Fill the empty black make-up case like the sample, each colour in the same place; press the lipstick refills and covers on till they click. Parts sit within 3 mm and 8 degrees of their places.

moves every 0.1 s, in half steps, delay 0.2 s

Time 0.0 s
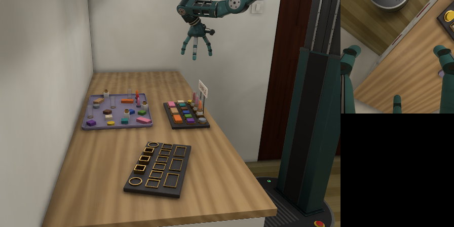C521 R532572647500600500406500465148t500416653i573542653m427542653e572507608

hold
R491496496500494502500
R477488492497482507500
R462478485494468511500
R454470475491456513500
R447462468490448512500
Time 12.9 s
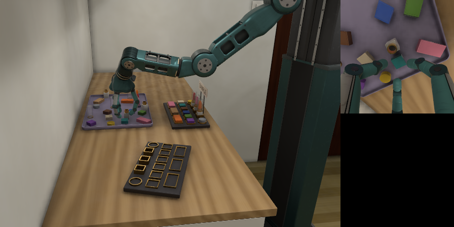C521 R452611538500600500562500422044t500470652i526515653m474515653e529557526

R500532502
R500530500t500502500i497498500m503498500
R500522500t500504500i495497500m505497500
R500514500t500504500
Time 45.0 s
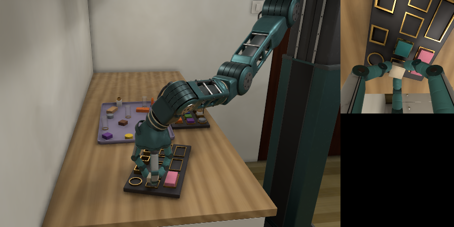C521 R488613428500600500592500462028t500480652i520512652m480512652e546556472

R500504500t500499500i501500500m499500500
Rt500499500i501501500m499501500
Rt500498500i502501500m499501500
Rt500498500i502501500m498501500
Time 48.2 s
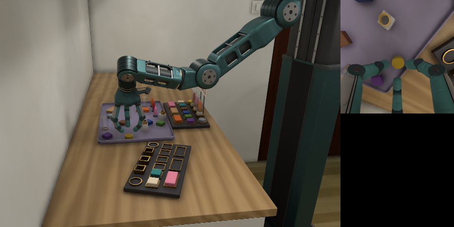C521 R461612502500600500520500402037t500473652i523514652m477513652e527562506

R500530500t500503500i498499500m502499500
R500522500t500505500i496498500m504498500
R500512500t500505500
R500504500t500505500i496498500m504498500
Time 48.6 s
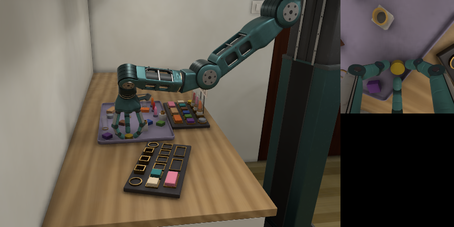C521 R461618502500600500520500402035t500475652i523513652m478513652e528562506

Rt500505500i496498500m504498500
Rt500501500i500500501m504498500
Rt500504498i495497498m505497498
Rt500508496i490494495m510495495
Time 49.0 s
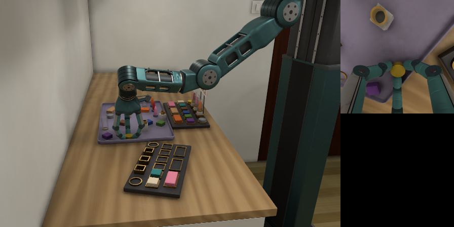C521 R461619502500600500520500402027t500480653i520511653m481511653e528562506

Rt500510495i487493493m511493493
R500498500
R500484500
R501468496500498500500m512493494
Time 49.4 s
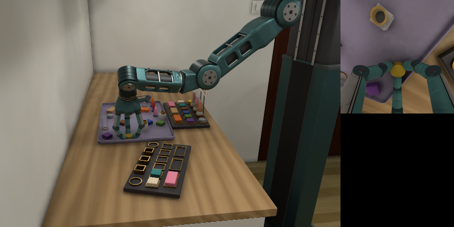C521 R461619502500600500520500402025t500481652i519511652m482510652e528562506

R504456480500488500500
R508454457500476500500i488493494
R515466432500464500500t500510496
R516480414500454500500i487493494
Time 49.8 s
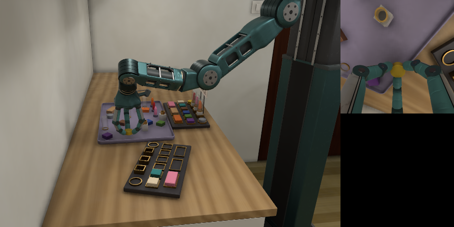C521 R462612499500600500526500403024t500481652i518511652m482510652e528562505

R518490406500448498500m513493494
R518494404500446500500
R518496404500448500500
R518498406500448500500
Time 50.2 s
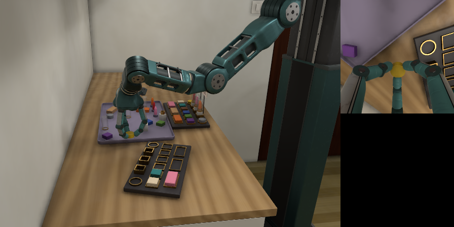C521 R465608481500600501557500418024t500481652i518511652m482510652e532563497

R518498404498448500500
R518500404498448500500
R519500402498448500500
R519500402498448502500
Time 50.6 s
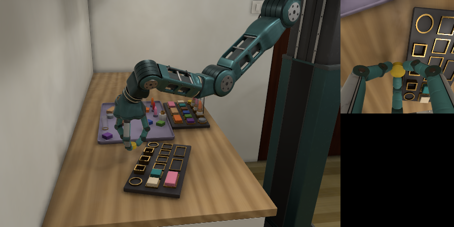C521 R469607461500600501584500446024t500481652i518511652m482510652e536563489

R518500404500450502500
R517502410500454500500
R515506423498462500500
R511512441498470500500
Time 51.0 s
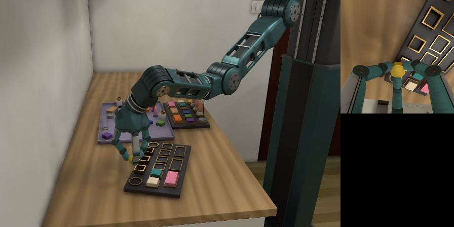C521 R473607440500600501598501481024t500481652i518511652m482510652e539559481

R506516467498482500500
R503514486
R500510498
R500502500500500502500
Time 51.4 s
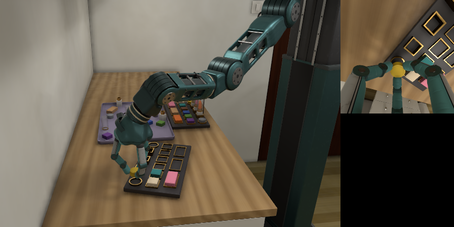C521 R475610429500600501600500500024t500481652i518511652m482510652e540553475

hold
hold
R500512502
R498520502
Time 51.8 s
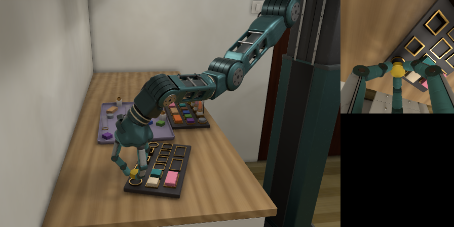C521 R475611429499600500600501500024t500481652i518511652m482510652e540554475

R498520502
R498514500t500508497i490494495m509495496
R500510500t500503499i497498499m503498499
R500504500t500499500i501500500m499500500
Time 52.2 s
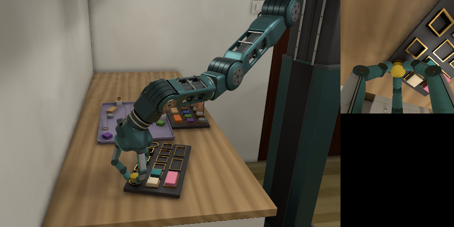C521 R475615429500600500600500500025t500481652i518511652m482511652e540554475

Rt500499500i501501500
Rt500498500i501501500m499501500
Rt500498500i502501500m498501500
Rt500498500
Rt500497500
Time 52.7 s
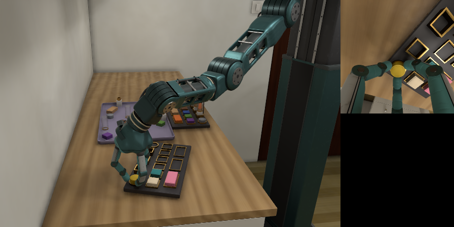C521 R475615429499600500600501500029t500479652i520512652m480511652e540554475

hold
R502488502t500498500
R505478505
R519472518m499500500
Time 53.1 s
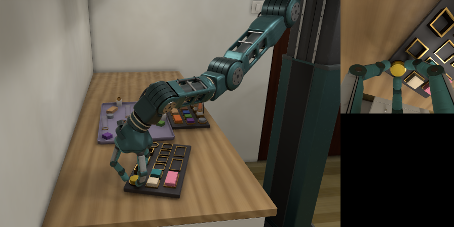C521 R475615429499600500600501500033t500475653i522513652m479512652e540554475

R533478529
R534502527
R521526516
R509530506500500498500
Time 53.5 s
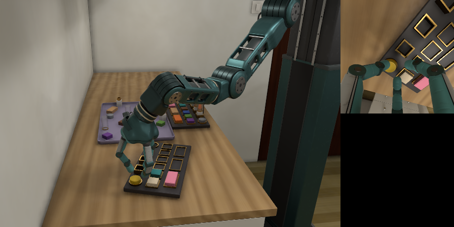C521 R480610433499600500600501500034t500475653i522513652m478513652e543561479

R502520500
Rm498501502
R499516504m497502503
Rm496502503
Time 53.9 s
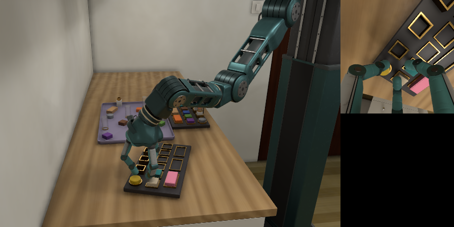C521 R482613434499600499600501500032t500475653i522513652m480511650e546565481

Rm495503504
R499514504
R499506504m494503504e502494500
R499490504m494504504e502478500
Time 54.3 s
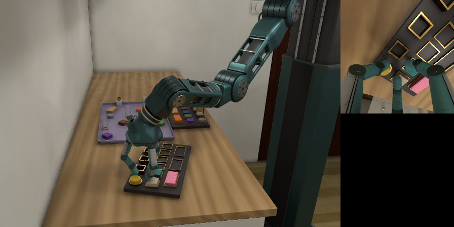C521 R482613434500600499600500500033t500475653i522513652m480511650e546565481

R502470502e502464500
R500452500m498501501e500456498
R500450500m502499499e500456498
R500454500m503498498e500458500
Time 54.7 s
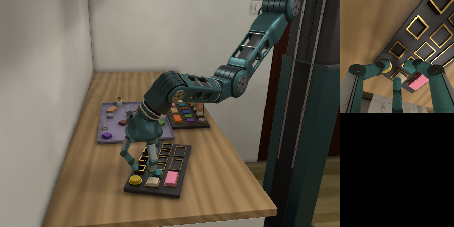C521 R482609435500600500600500500037t500475653i522513652m475515654e546561481

R500464500e500460500
R500478500e502464500
R500492500
hold
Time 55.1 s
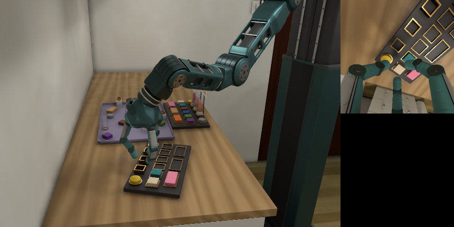C521 R482600435500600500600500500035t500475653i522513652m477513653e546552481

hold
hold
hold
B497500497
B488500488
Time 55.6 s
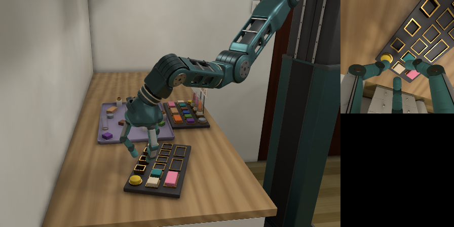C521 R482600435500600500600500500035t500475653i522513652m477513653e546549481

B474501475
R503496505 B460501462
B449502453
B442503445
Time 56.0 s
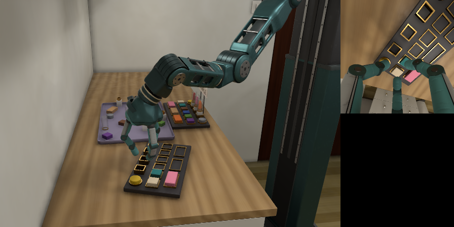C521 R483600443500600500600500495035t500475653i522513652m477513653e551549489

R504496503 B439503441
B440503444
B444503448
R498502498 B452502455
